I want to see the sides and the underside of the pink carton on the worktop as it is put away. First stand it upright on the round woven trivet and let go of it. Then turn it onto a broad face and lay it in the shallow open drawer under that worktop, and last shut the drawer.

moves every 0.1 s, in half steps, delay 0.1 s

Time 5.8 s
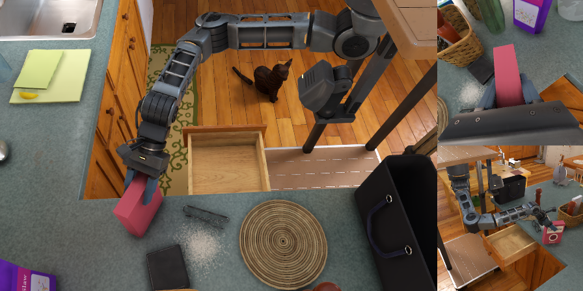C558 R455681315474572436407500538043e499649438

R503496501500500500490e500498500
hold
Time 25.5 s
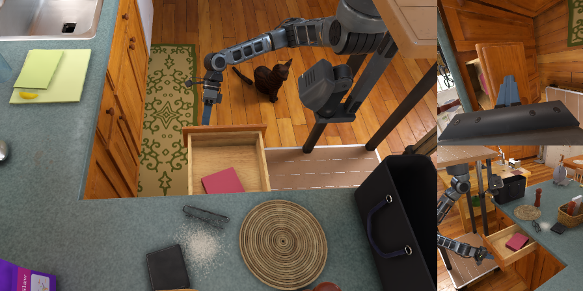C558 R494737412485564425495575566000e581697500

R506498424e472516480
R507498403496500500500e464522470
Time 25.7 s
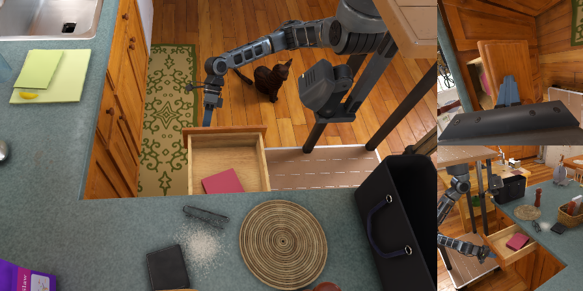C558 R494737406485564425495576565000e579698499

R508498395e462530460
R508498393497500502500e462534453
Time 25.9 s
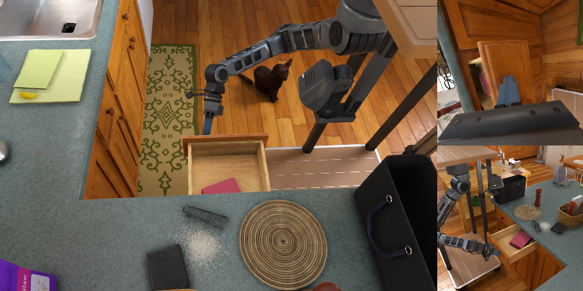C558 R495737396485563424495576564000e575700496

R509496390497500502500e462534448
R510496392496500500500e461536442
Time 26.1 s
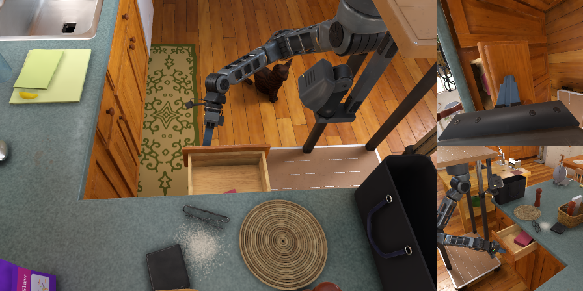C558 R496737384485562423495577564000e571704491

R507496391496500500500e462536436
R507496391496500500500e464536431
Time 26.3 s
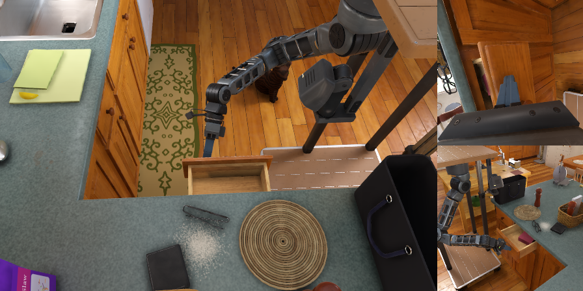C558 R497737373484561423495578563000e566708484

R508496393494500501500e468534426
R509496394e471532424
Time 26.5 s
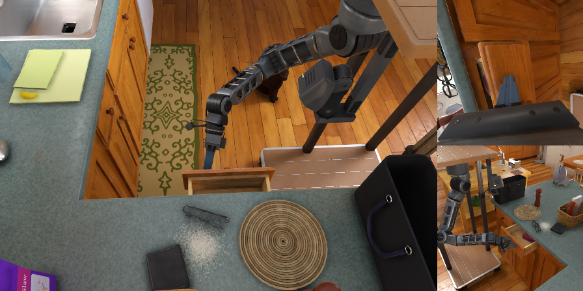C558 R497737361484561422494578562000e562712477

R509496397496500500500e471528424
R508496407496500500500e475524431
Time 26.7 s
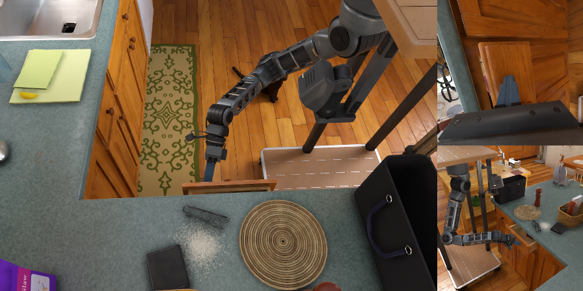C558 R498737349484559421494579561000e559715469

R505496427496500500500e482518443
R503496447e487510459
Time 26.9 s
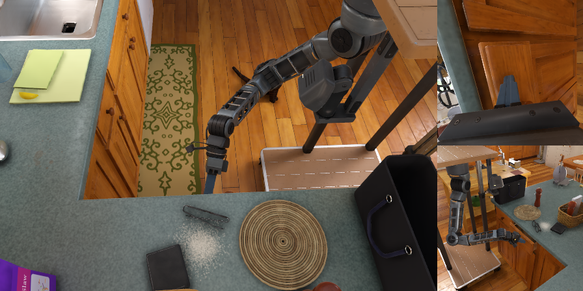C558 R499737337484558420494580560000e555719458

R504496463e490506471
R504496475e492504479
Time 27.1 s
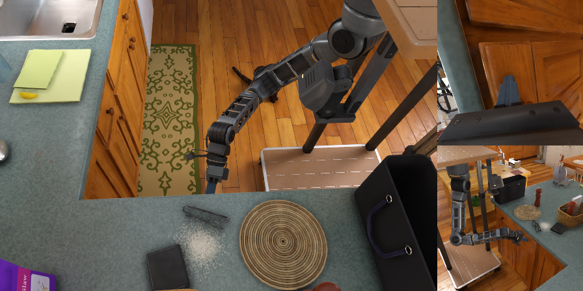C558 R499737333484558420494581559000e554719456

R502496480e495502484
R502496487
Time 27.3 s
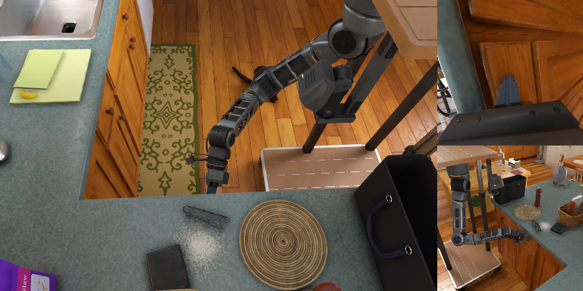C558 R500737329484558420494581559000e553719453

R501496490498500501500
hold
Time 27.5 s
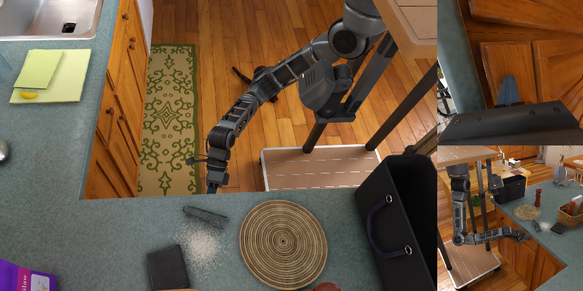C558 R500737329484558420494580559000e553719453

hold
R500494512498500501540
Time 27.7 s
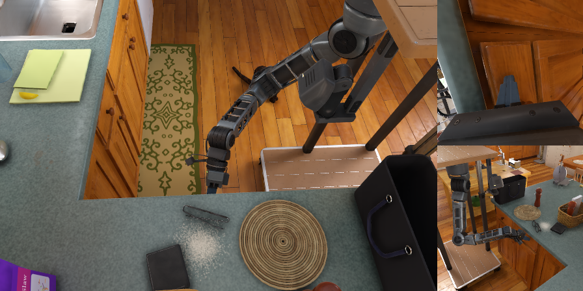C558 R500737329485558420494580559000e553719453

R501492532498500501540
R497492550498502501540
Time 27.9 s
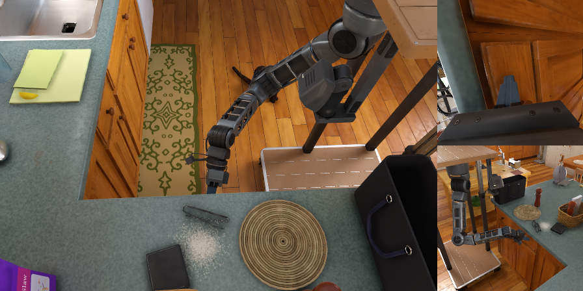C558 R500736331485558420493580559000e553719454

R498490555498502501540
R497490558500500500540
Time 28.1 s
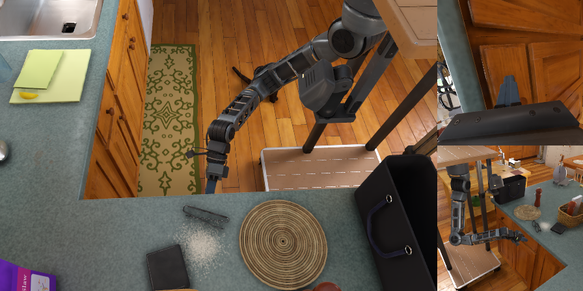C558 R499736338484557419494581558005e556718460

R498490559502498499540
R499490557500498500540
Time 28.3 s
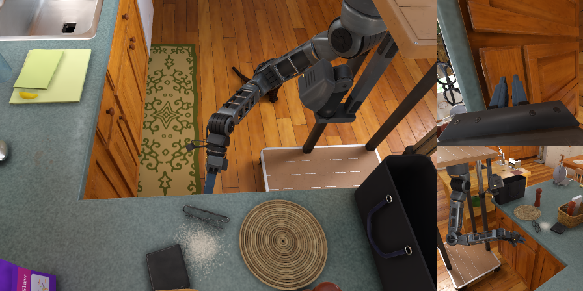C558 R498735345484557420494581559023e558716466

R499490554500500500540
R499490545500500500540e516492530
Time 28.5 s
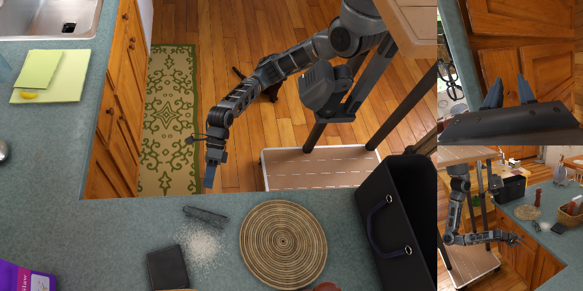C558 R498734351484557419493581558041e560714470

R500492535500500500540
R501496518500500500540
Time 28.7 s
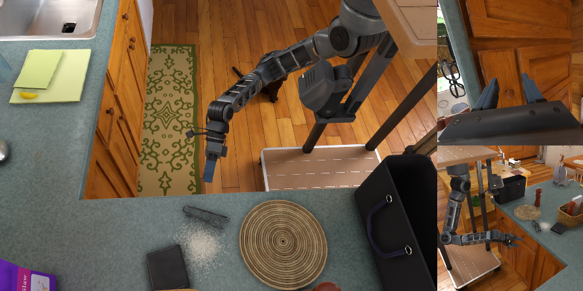C558 R498733355484557419494581558059e561714473

R501496506500500500535
hold
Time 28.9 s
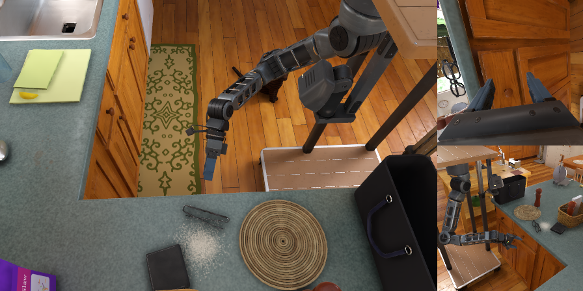C558 R498733356484557419494581558077e562714474

hold
hold
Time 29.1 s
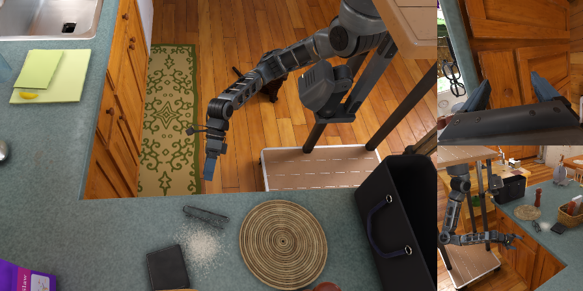C558 R498733356484557419494581558093e562714474

hold
hold
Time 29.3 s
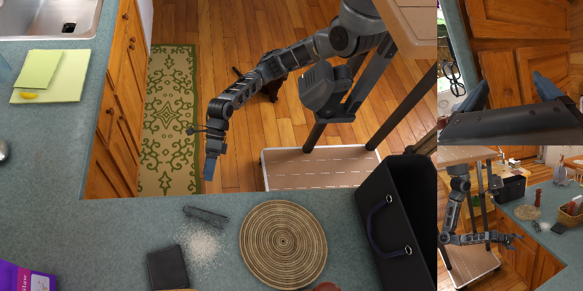C558 R498733356484557419494581558094e562714474

hold
hold
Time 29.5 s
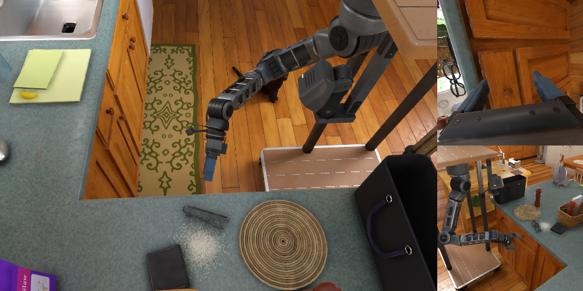C558 R498733356484557419494581558094e562714474

hold
hold
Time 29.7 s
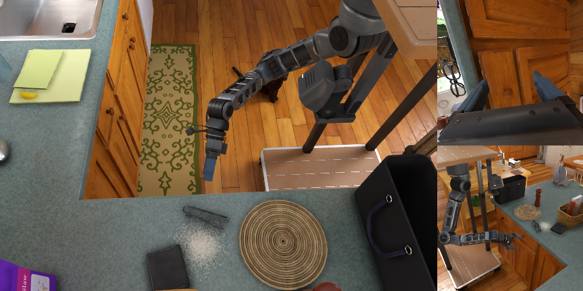C558 R498733356484557419494581558094e562714474

hold
hold
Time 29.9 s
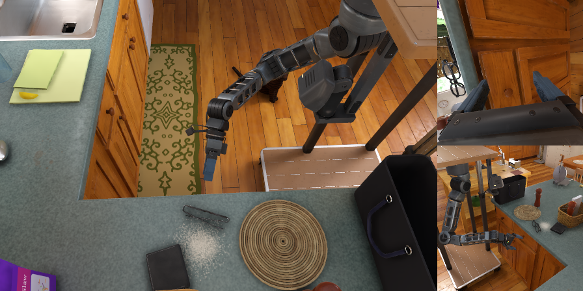C558 R498733356484557419494581558094e562714474

done
